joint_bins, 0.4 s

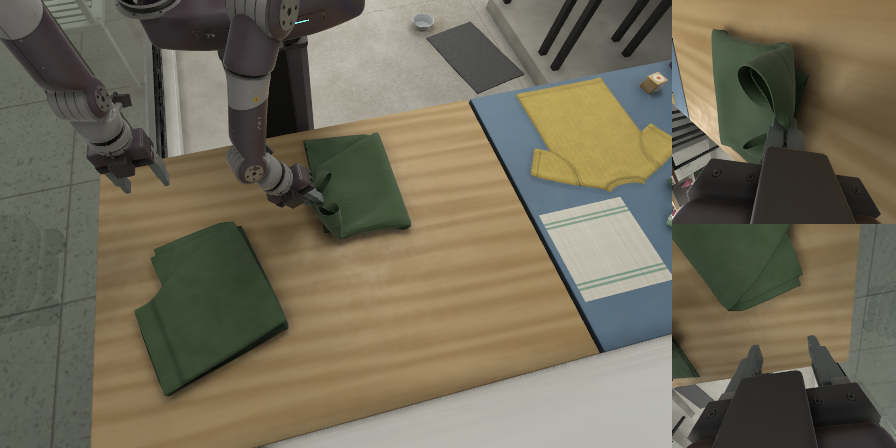R joints 21 29 32 116 -7 2 -14, 323 -292 185, 0 -1 -100, 0 -100 1, 65. L joints -41 62 50 46 -32 50 69, 367 40 49, 0 55 -84, 1 -84 -55, 8. Torso joints 871. Base. Camera 828 -16 841, -44 10 -89, 23 97 -1

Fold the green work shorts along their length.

128 126 123 133 133 130 123 177 122 147 99 137 128 140 132 12 123 128 128 128
